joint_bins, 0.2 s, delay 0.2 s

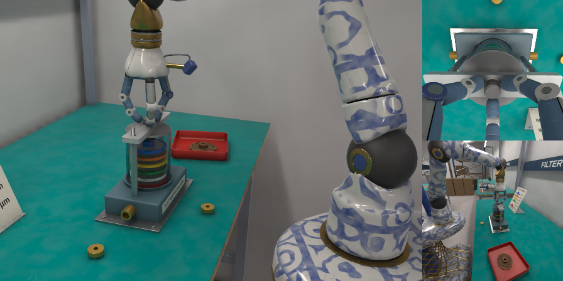R joints 63 26 53 89 -22 76 -51, 477 -192 196, -1 -1 -100, 73 69 -1, 26, tips 0 -22 145, 18 10 145, -17 10 144. Torso joints 422. Base. Camera 393 639 475, -6 -93 -36, -100 4 5

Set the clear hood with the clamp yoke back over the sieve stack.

133 128 136 119 128 140 125 75 128 130 128 127 127 128 128 128 129 127 128 128 128
